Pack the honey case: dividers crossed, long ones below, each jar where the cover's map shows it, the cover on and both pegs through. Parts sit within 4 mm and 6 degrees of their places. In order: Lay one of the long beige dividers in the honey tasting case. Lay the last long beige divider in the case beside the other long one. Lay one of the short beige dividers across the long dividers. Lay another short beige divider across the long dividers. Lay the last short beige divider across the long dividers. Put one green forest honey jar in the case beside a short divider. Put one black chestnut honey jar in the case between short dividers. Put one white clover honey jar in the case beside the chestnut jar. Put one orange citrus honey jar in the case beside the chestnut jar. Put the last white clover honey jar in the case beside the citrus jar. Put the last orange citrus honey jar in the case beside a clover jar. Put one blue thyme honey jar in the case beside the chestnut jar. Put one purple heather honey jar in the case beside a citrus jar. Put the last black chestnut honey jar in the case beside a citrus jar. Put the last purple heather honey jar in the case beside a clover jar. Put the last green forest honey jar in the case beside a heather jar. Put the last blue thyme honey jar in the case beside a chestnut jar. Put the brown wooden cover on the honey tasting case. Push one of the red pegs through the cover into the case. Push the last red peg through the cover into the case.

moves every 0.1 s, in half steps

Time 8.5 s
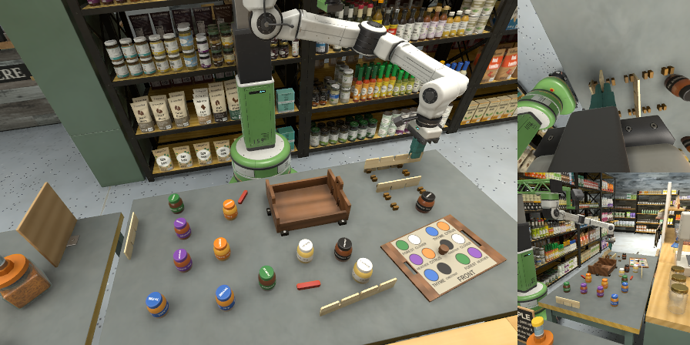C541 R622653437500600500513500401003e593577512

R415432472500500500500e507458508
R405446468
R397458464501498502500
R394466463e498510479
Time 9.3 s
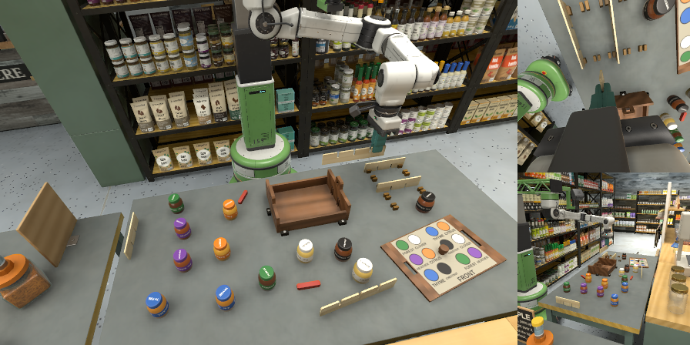C541 R583635424501600500515500401003e593571504

R392484462501498502500e492500443
R392492462e488502434
R392506462e483512431
R397522464500498500500e478520431
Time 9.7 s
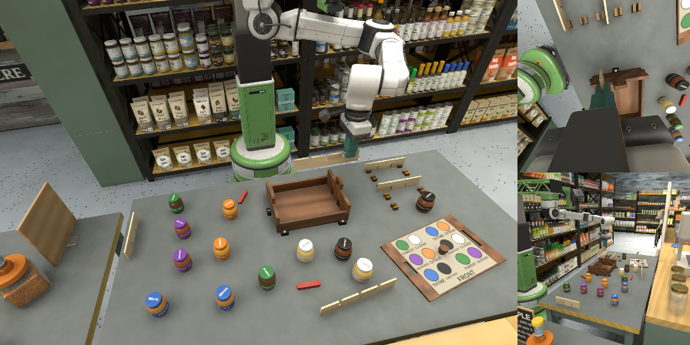C541 R557633415500600501516501401003e590572490

R420544472e478530446
R445558482e482534466
R472552490
R488536496
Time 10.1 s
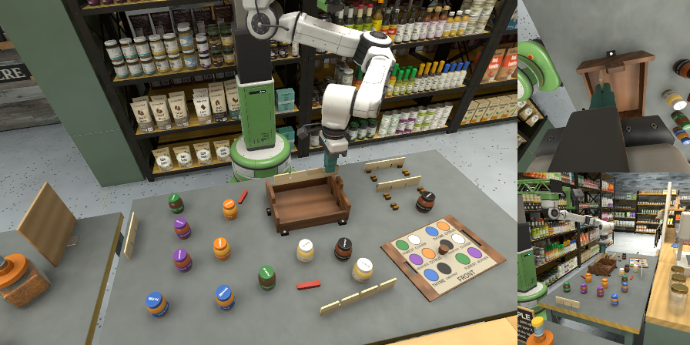C541 R545642411500600501517501401003e586578481

R498518501
hold
R502500499
R500500500
hold
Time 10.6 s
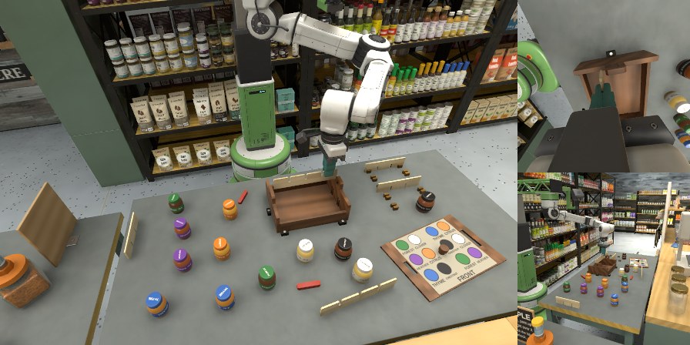C541 R544646411500600501517500401003e586580482

hold
hold
R493504499
R488510496498500501500
R490518497
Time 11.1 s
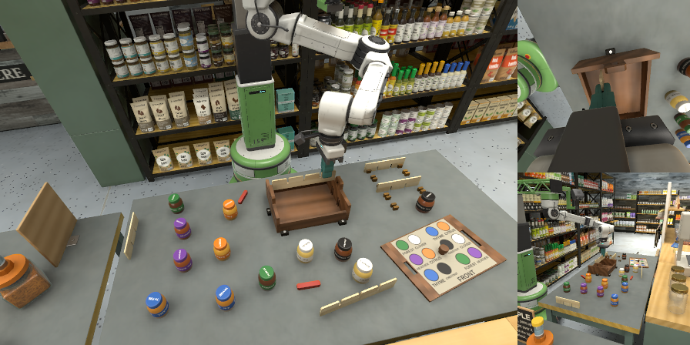C541 R543647410500600500517500401003e585581481

R496524500
R500534500
R500540500
R500536500e496514500
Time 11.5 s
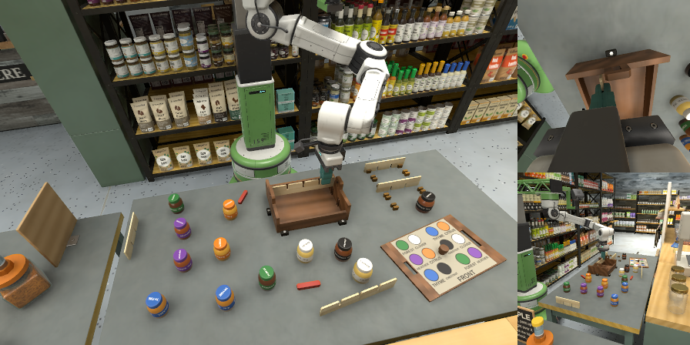C541 R543654410500600500517500401003e584585481

R500530500
R501532502
R500534500
R500528500
